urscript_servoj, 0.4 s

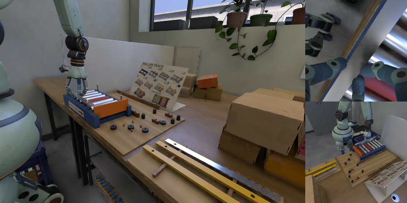R joints -27 26 131 4 21 23, 283 178 865, -10 4 -99, 100 1 -10, 18, tips 0 -23 147, 9 10 143, -10 10 143. Torso joints 292. Base. Camera 15 -581 1108, 71 62 -34, 67 -74 6
servoj([-0.4740, 0.4578, 2.2859, 0.0670, 0.3617, 0.4007])
rq_move(223)
set_thumb([0.000, -0.023, 0.147])
set_index([0.009, 0.010, 0.143])
set_middle([-0.010, 0.010, 0.143])
set_torso([0.292])
set_base([0.000, 0.000, 0.0000])

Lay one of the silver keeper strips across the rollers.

servoj([-0.4774, 0.4743, 2.2841, 0.0501, 0.3506, 0.4289])
rq_move(250)
set_thumb([0.000, -0.011, 0.142])
set_index([0.006, 0.003, 0.141])
set_middle([-0.008, 0.004, 0.141])
set_base([0.000, 0.000, 0.0003])
